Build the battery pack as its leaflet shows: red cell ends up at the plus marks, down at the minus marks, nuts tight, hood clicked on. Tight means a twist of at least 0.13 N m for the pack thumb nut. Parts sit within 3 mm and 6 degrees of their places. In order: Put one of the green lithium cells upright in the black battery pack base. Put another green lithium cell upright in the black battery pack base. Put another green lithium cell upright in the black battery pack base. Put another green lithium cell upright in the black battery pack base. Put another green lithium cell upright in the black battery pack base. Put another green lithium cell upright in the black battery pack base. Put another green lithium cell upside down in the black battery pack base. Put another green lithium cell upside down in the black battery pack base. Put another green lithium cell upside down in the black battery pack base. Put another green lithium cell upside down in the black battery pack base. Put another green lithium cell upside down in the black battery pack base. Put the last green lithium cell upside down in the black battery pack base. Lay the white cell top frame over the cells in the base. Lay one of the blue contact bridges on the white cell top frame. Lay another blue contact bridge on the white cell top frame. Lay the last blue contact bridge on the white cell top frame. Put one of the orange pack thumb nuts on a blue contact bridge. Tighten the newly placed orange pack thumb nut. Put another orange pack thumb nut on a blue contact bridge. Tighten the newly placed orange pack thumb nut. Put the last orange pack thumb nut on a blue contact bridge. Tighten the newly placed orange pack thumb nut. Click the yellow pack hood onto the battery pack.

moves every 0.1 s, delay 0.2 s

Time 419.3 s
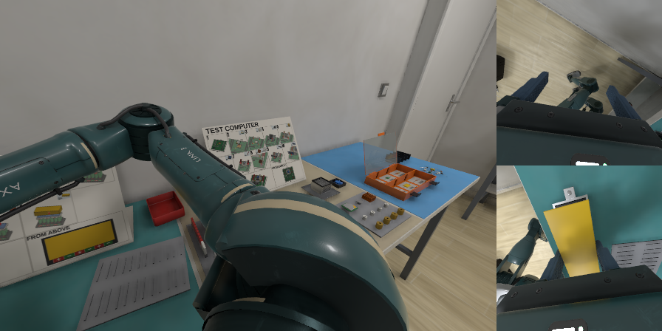C525 R417589274500600500450501587056e454526338 L443580126500600500429500571110e514539109 E426526

hold
R500501500
R500503500
R500505500
R500505500
R501506500
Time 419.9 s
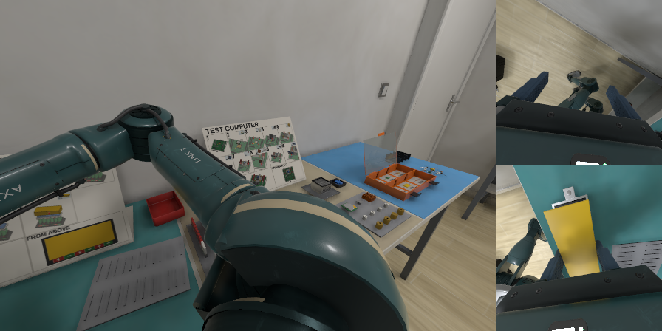C525 R417590274500600500451500587056e454526338 L443580126500600500429500571110e514539109 E426526

R501505499
R500504500
R500503500
R500503500
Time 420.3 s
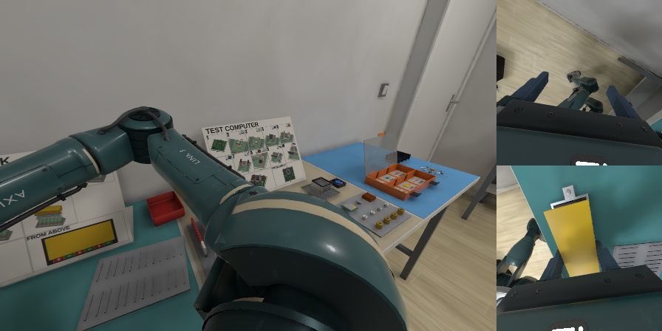C525 R417592274500600500450500587056e454527338 L443580126500600500429500571110e514539109 E426526

R500503500500500500500
hold
hold
R500500500
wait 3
R500500500500500500520
hold
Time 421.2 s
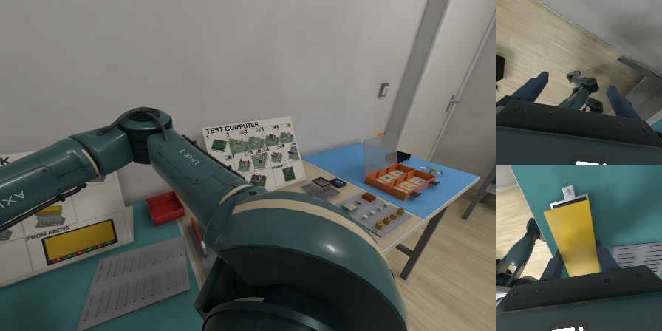C525 R417592274501600500450500587056e454527338 L443580126500600500429500571110e514539109 E426526

hold
hold
R500496500
R500486499
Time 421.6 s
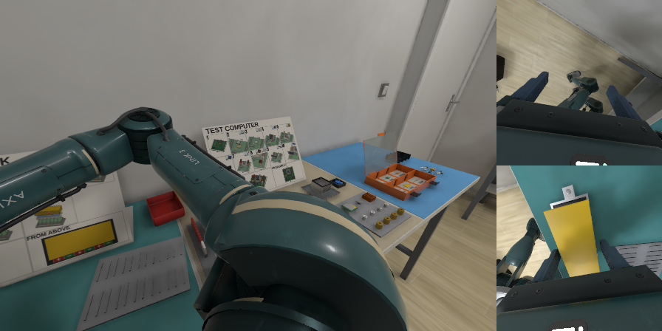C525 R417592274501600500450500587076e454527338 L443580126500600500429500571110e514539109 E426526

R504475497
R513467494
R521464490
R524464489
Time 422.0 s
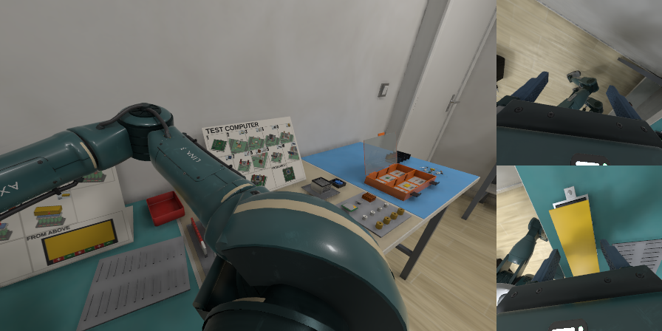C525 R418585273501600500451501587076e455523338 L443580126500600500429500571110e514539109 E426526

R523468489
R519474491
R514482493
R507491497
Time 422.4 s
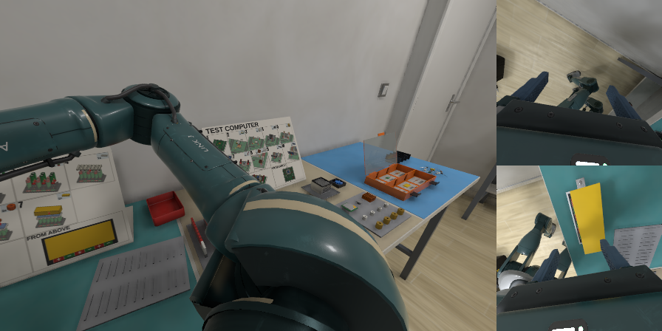C525 R428570268500600500450500587076e458515337 L443580126500600500429500571110e514539109 E426526

hold
hold
hold
hold
